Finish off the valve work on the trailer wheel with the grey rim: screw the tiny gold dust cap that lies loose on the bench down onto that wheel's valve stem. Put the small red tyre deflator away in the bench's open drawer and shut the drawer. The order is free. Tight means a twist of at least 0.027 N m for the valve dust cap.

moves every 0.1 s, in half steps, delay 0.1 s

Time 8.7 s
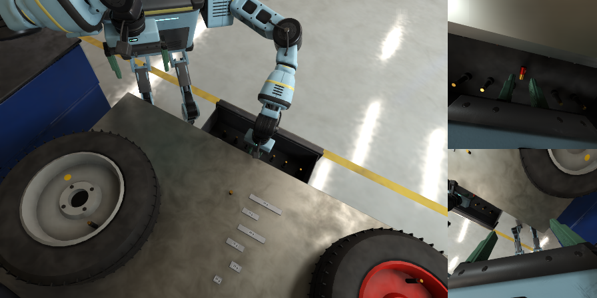C561 R458624370500600500405500470110e386597381 L550730369498600497412500547030e566637436

L505416508500500500496
L514426525498500502500
L526436546494498504492
L537462569492500505500
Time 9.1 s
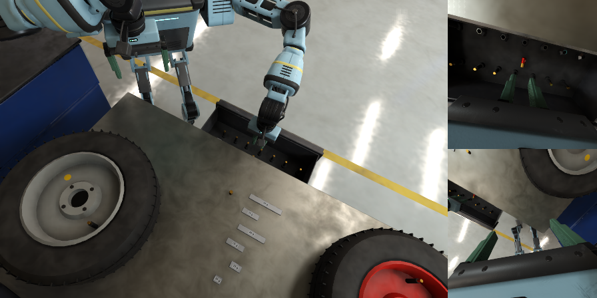C561 R458624370500600500405500470110e386597381 L551712372498600496412500547026e571626443

L544488582487500507492
L547502588487500509500
L547504588487500509490
L545508588485500507500
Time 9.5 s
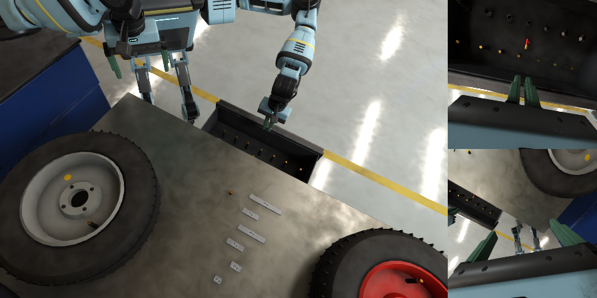C561 R458624370500600500405500470110e386597381 L561707389493599487412500547010e582625466

L543516584485500507500
L531540561492500505500
Re500500500 L517564534e502530530
L507562511500500500500e500522494
